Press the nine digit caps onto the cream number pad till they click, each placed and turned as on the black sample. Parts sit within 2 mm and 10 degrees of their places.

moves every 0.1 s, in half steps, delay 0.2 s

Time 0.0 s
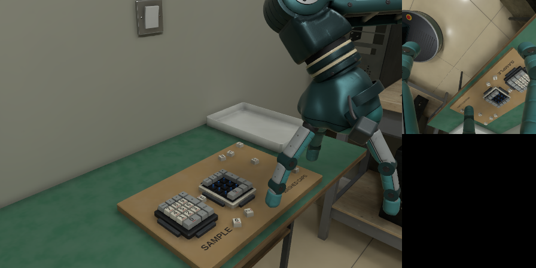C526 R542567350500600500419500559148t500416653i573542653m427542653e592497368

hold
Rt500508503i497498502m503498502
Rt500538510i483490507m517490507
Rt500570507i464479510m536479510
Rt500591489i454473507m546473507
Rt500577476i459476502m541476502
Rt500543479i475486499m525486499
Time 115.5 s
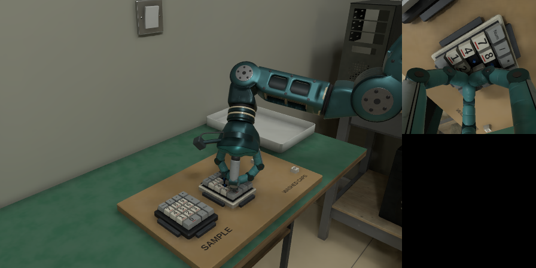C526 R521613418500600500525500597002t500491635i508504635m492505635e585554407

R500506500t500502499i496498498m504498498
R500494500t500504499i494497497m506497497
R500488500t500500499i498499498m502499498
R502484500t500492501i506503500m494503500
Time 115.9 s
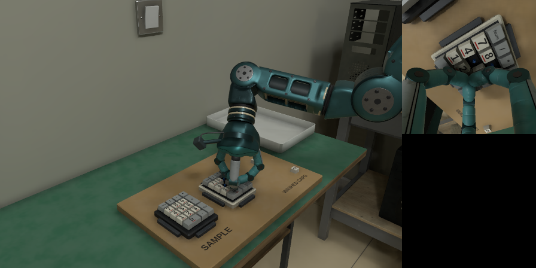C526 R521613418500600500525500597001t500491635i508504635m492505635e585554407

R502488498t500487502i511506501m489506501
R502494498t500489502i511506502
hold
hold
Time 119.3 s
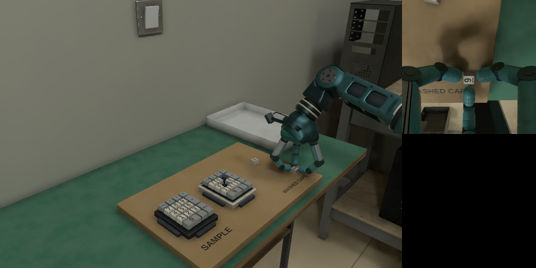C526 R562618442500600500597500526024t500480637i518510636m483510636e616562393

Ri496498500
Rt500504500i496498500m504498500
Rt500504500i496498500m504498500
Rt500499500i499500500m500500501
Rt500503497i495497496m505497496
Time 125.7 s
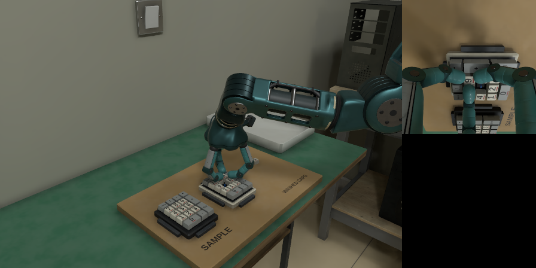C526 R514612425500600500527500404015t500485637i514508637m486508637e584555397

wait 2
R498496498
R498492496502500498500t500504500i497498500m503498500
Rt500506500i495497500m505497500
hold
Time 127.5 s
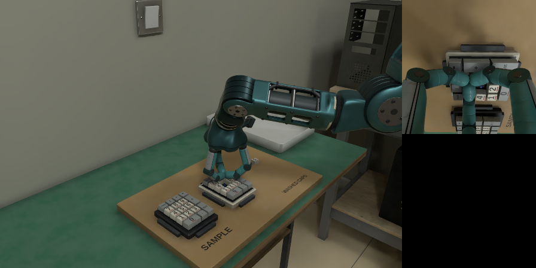C526 R514613424499600501527501404002t500491635i508505635m492505636e583555397

R500488500t500488502i510506502m490506501
R502484500t500487501i512507501m487508501
Rt500493500i507504500m492505500
Rt500498499m497502500
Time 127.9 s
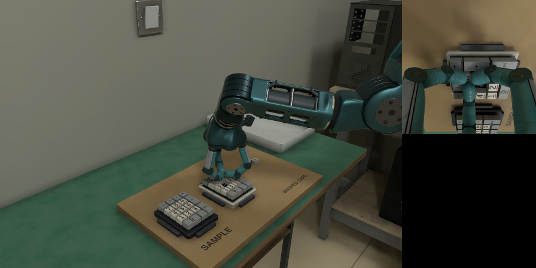C526 R514612425501600500527500404012t500485637i512507637m488507637e583555397

hold
R498500500
hold
hold
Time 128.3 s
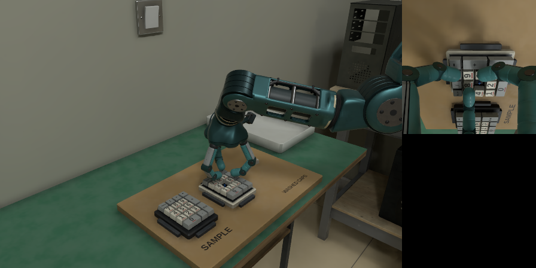C526 R514610424500600500527500404028t500478637i519511637m480511637e584555397

R507496505500502500500
R514494517500504500500
R526496533500506500500
R538498548500508500500
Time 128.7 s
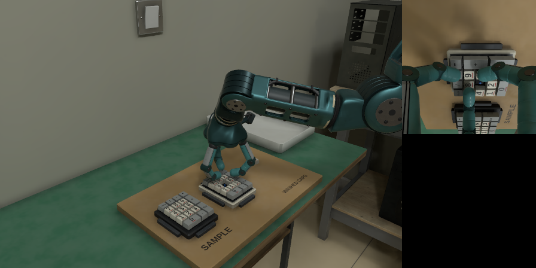C526 R514610425501600500526500404028t500478636i519511637m480511637e584555397

R547500559500510500500
R554500566500512502500
R558500572500514502500
R558502570500514500500
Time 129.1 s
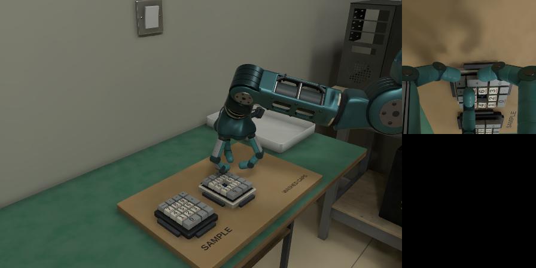C526 R521610434501600500521500402028t500478636i519511637m480511637e588557399

R551502563500512500500
R544504555500510500500
R531506541
R519506524502504498500
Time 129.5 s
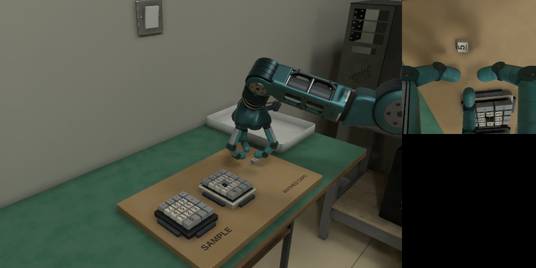C526 R533610448499600499512500401028t500478636i519511637m480511637e594558402

R509506509
R502504504
hold
R500500500
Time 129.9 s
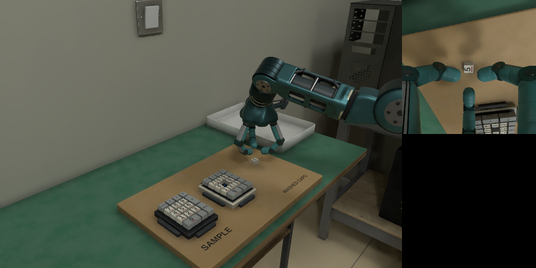C526 R537611454500600500508500400028t500478636i519511637m480511637e596559403

hold
hold
R500514500
R502526500500502502500
R502530500
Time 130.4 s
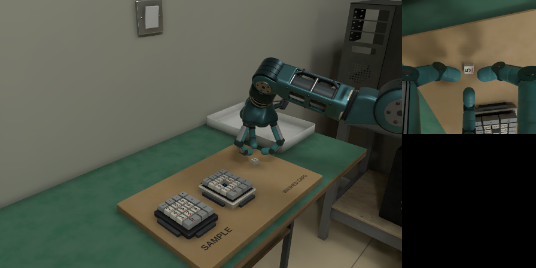C526 R537611454500600500508500400028t500478636i519511637m480511637e596559403

R500524500t500501500i499499499
R500516500t500503499i496498498m504498498
R500512500t500502500i499499500m502499500
Rt500503499i497498498m504498498
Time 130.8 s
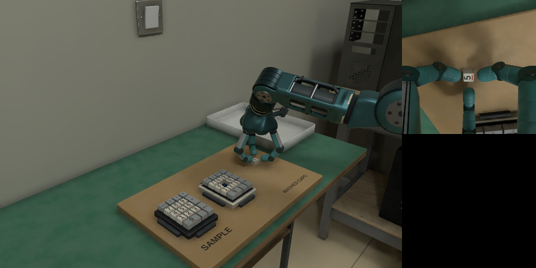C526 R538616454499600500507500400028t500478636i519511637m480511637e596559403

Rt500500501i501500501m500500501
hold
Rt500504501i497498501m503498501
Rt500505500m504498500
Rt500505500i495497500m505497500
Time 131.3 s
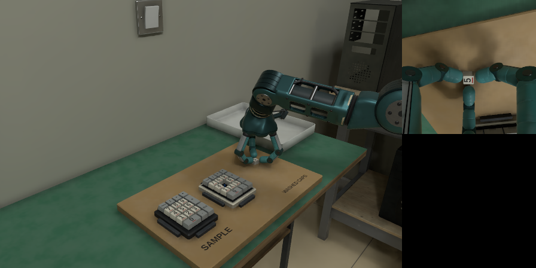C526 R538618454499600500508500400022t500481637i517510636m483510636e597559403

Rt500505500i495497500m505497500
Rt500499499i500500499
Rt500503497i495497496m505497496
Rt500507494i490494492m509495492
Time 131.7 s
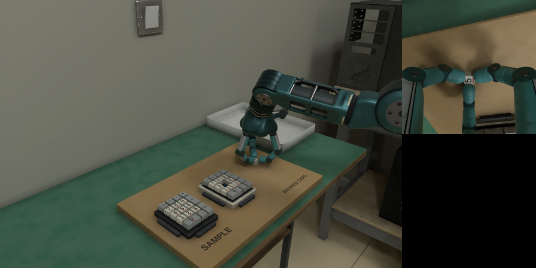C526 R538618454499600500508500400015t500485638i514508638m487508637e597559403

Rt500509494i488493491m510494491
Ri487492491m511494491
Rt500510493i487492490m512493490
hold
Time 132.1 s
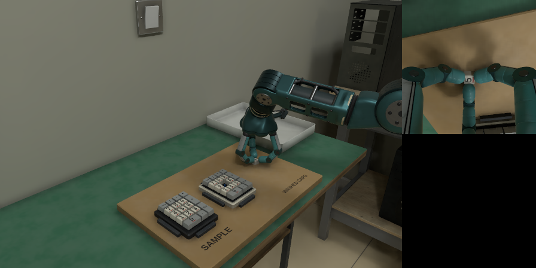C526 R538618454499600500508500400015t500484637i514508637m488507637e596559403

hold
R500492500
R500482500
R493468493498498500500t500508495i488493492m510494492
R486462481498496498500t500507495i490494493m508495493
